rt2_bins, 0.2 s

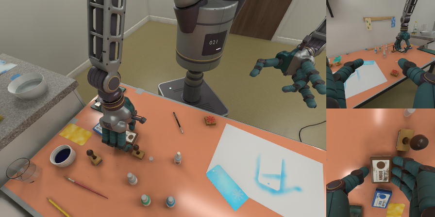R 519 -660 29, 0 -1 -100, 78 -63 1, 72, tips 0 -52 232, 37 48 235, 0 48 235, -37 49 235. L 605 -6 246, 29 -95 -7, -95 -29 -8, 111, tips 0 71 232, 37 -162 209, 0 -68 234, -37 -164 206. Camera 937 -599 685, -60 19 -77, 33 94 -2

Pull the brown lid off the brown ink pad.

0 128 128 128 128 128 128 176 128 130 128 128 125 128 128 125 128 128 126 128 128 128 128 128 128 128 115 128 128 128 128 128 128 128 128 128 128 128 128
